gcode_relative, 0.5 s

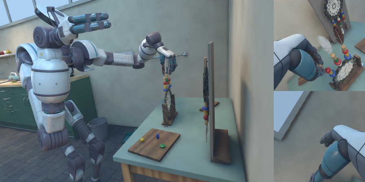R 739 -226 596, 73 68 3, 68 -72 -9, 119, tips 21 -14 152, 30 130 154, 6 130 155. L 681 357 318, 1 0 -100, -98 19 -1, 2, tips 23 -46 153, 29 -74 156, 6 -63 152. Base. Camera 1161 -660 501, -58 77 -25, 81 57 -13

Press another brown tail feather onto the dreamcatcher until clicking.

T2 G91 G1 X-1.0 Y-6.6 Z-5.4 A-0.3 B-0.7 C0.0 S0.0
